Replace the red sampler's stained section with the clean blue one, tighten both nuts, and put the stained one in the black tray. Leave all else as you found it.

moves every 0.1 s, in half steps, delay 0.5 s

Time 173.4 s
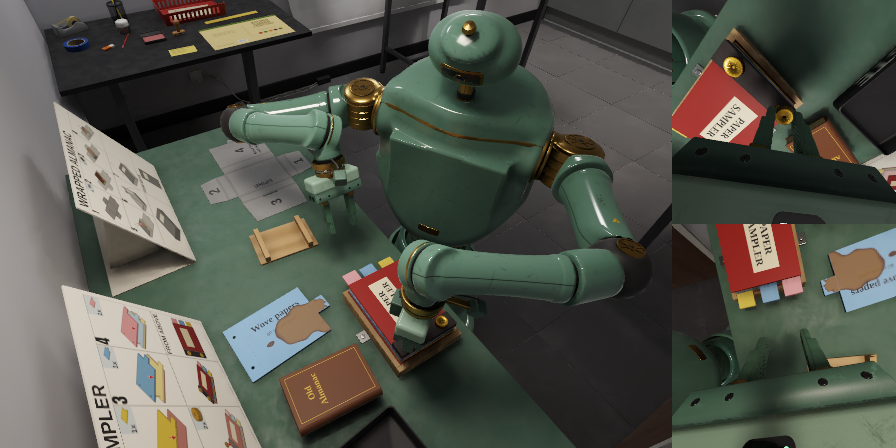C548 R501668399521591464414499449044e436642462 L529673335500600500465500406024e602626339

hold
hold
hold
hold
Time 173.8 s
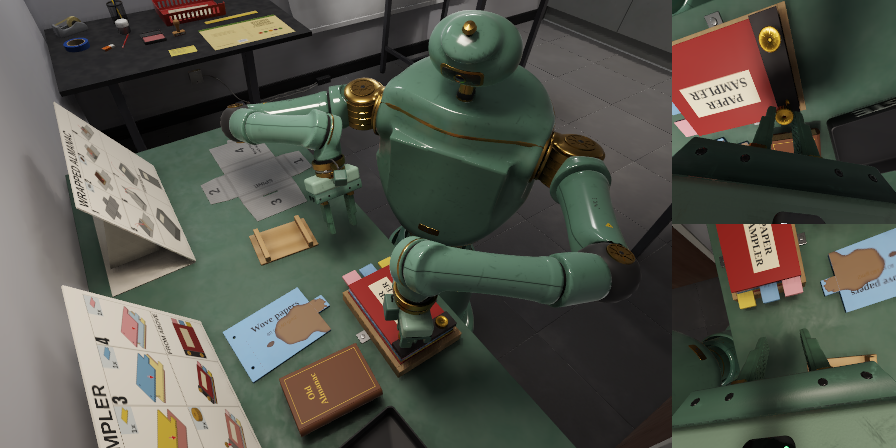C548 R501668399521591463414499449044e436642462 L528674337500600500506500400024e600628339

hold
L504500501
L506502501
L508504501
L510504499
L510506499
L508506499
L506508501
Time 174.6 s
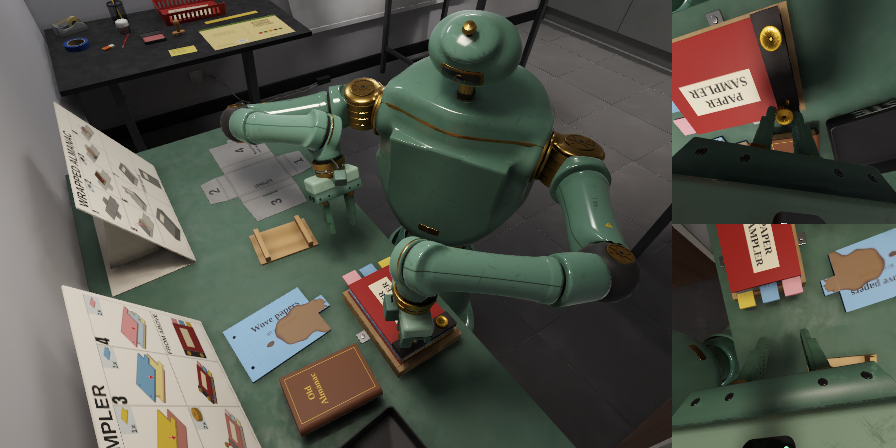C548 R501668399521591463414499449044e436642462 L528674337500600500506500400024e600628339

L504508501
L502510500
L500510500
L500506502
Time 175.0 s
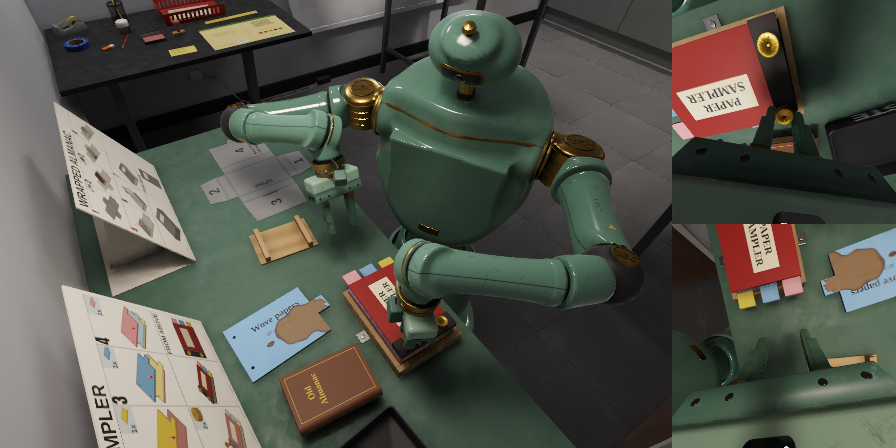C548 R501668399521591463414499449044e436642462 L530675336500600500506500400024e602629338

L500502502
hold
hold
L502502502500546500500
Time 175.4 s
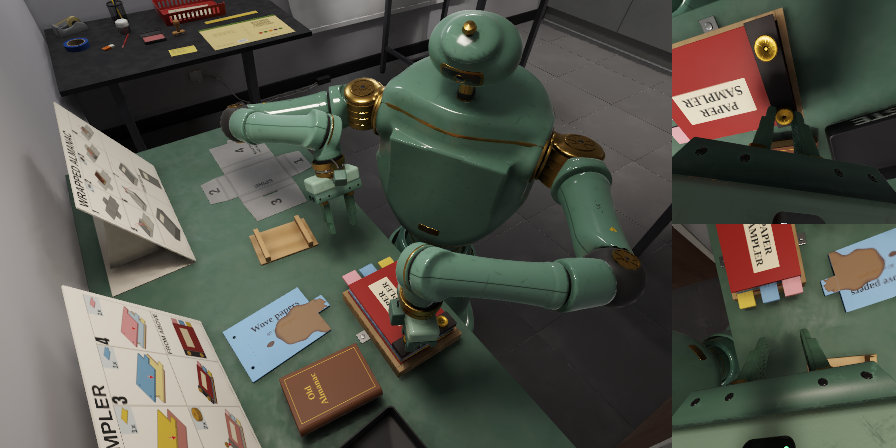C548 R501668399521591463414499449044e436642462 L530677336500600500506500400024e602630338

L500500502500592500500
L500500500500614500500
L500500500500614500500
L500500500500614500500
L500500498500616500500
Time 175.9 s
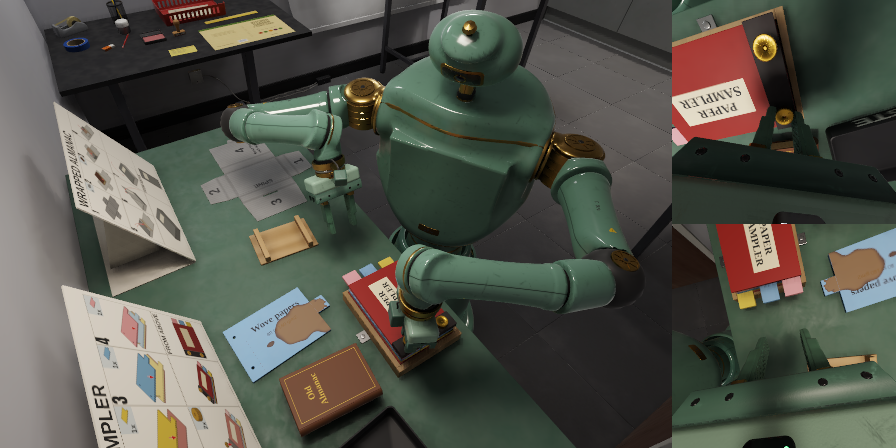C548 R501668399521591463414499449044e436642462 L530678336500600500503500400024e602631338

L500500498500616500500
L498500498500614500500
L498500498500614500500
L498500498500614500500
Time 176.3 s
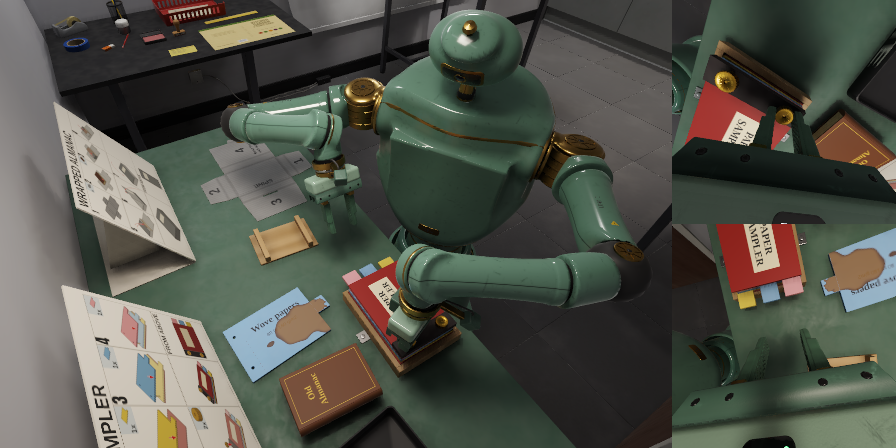C548 R501668399521591463414499449044e436642462 L530678336500600500429500429024e603627338

L496500497500614502500
L496500497500614502500
L496500497500616502500
L494500497500616502500
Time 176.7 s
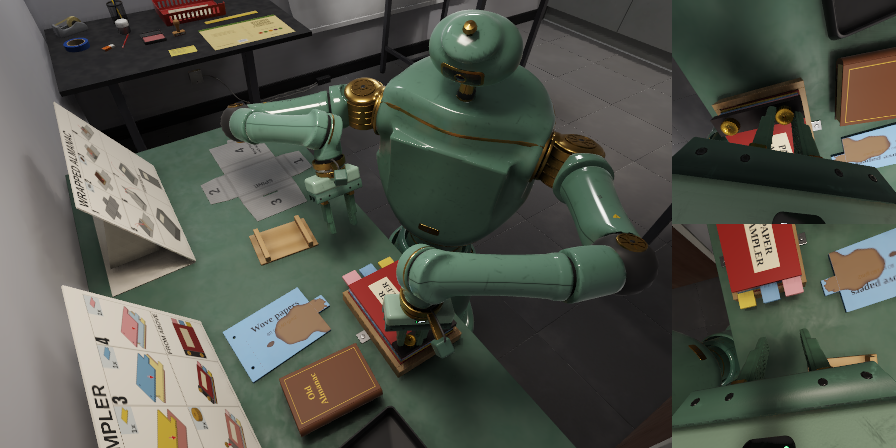C548 R501668399521591463414499449044e436642462 L531678337500600501400500506024e603623339

L494498497500616502500
L494498499500616502500
L494498499500616502500
L494498499500614502500
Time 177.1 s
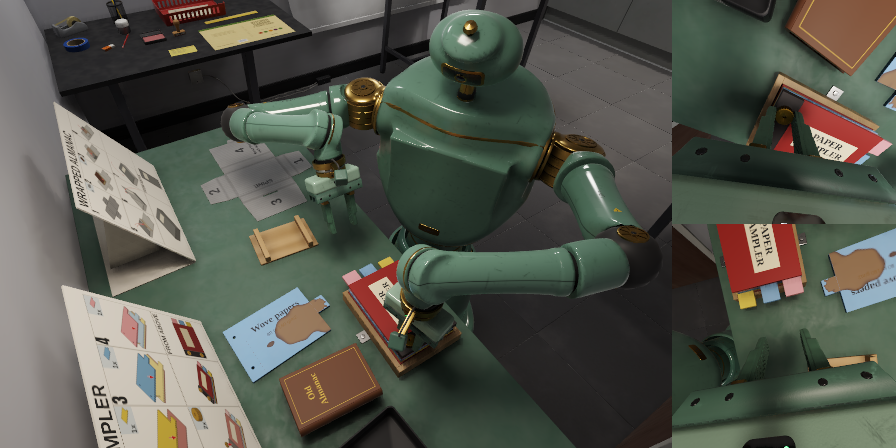C548 R501668399521591463414499449044e436642462 L531678337501600501430500571024e603620340

L494498501502614502500
L494498501502614502500
L494498501502616502500
L496498501500616500500
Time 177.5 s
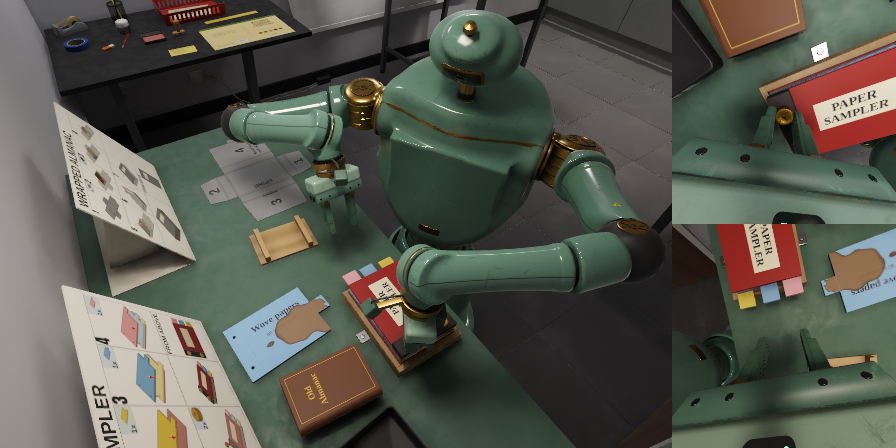C548 R501668399521591464414499449044e436642462 L531678336501600500517500598024e602617340

L496498503500616500500
L496498503500616500500
L496498503500614500500
L497498504500606500500
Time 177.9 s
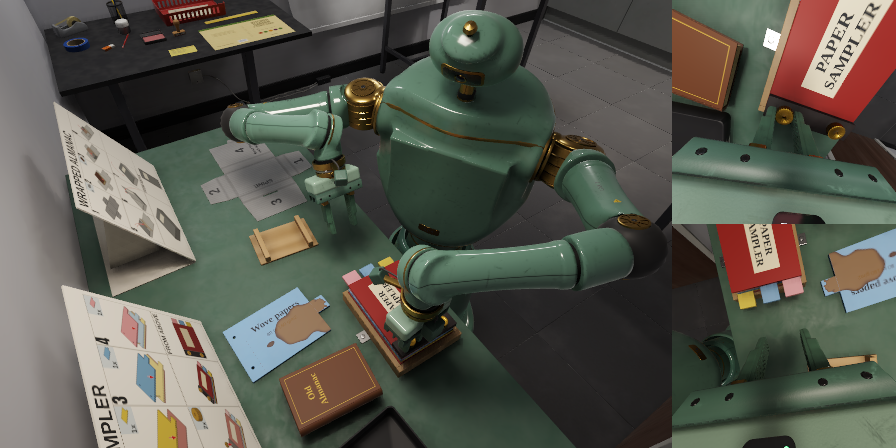C548 R501668399521591464414499449044e436642462 L531678336501600500579500562024e602615341

L497498504500568500500
L498498502500526500500
hold
hold
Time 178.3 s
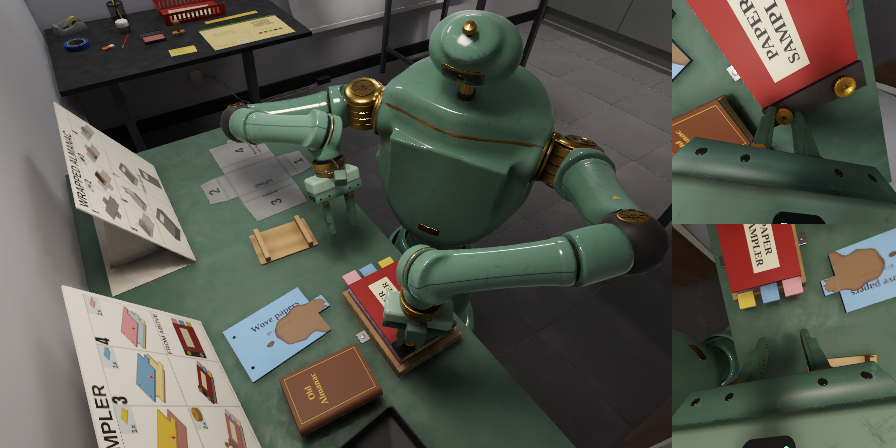C548 R501668399521591464414499449044e436642462 L531678336500600500598500481024e602613341

L498498502500450500510
L500498502500400500507
L500498502500378500500
L500498502500378500500
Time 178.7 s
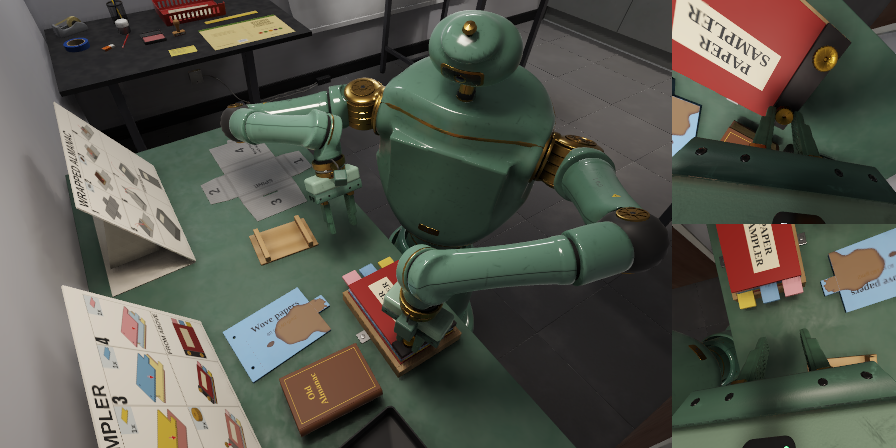C548 R501668399521591463414499449044e436642462 L531678336500600500577500436024e602612342

L500498502500378502500
L502500502500378502500
L502500500500380500500
L502498500500380500500
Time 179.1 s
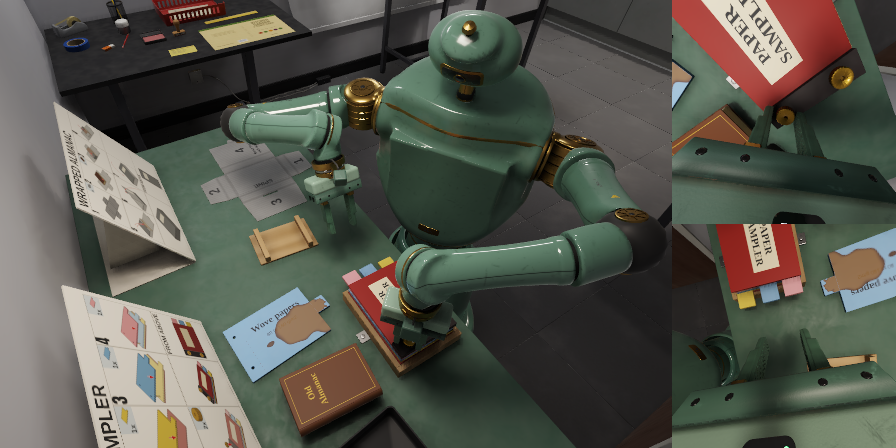C548 R501668399521591463414499449044e436642462 L530678336500600500597500476031e602613342

L500498500500378500500
L500500500500378500500
L502500502500378500500
L502498502500378500500
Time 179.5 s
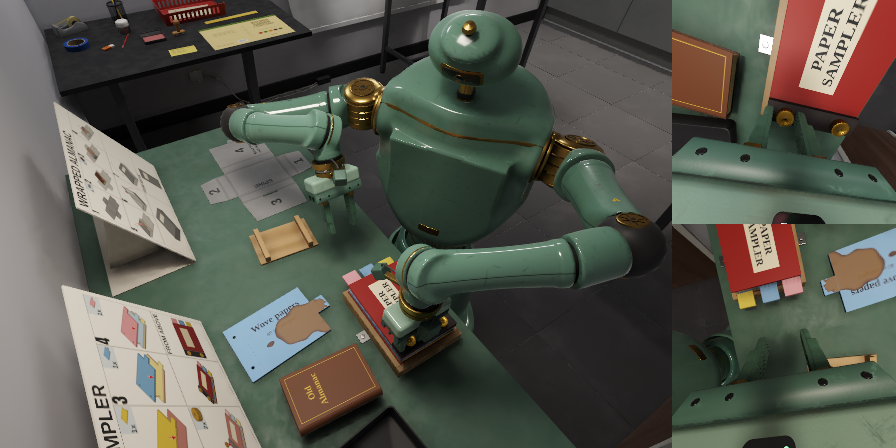C548 R501668399521591463414499449044e436642462 L530678336500600500579500561031e602614341

L500498502500380500500e505522495
L500500500500378500500
L500500500498378500500
L502498502498378500500
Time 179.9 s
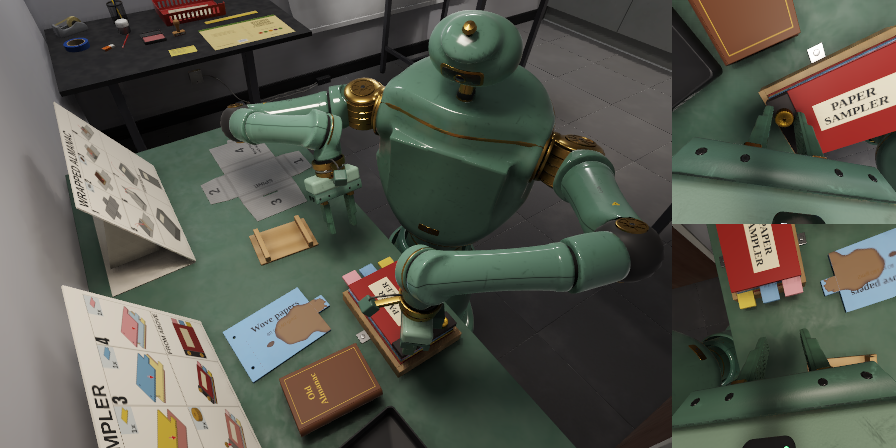C548 R501668399521591463414499449044e436642462 L530678336500600500502500600031e602616340

L502498502500380500500
L500500500500380500500
L500500500500378500500
L502500502500378500500
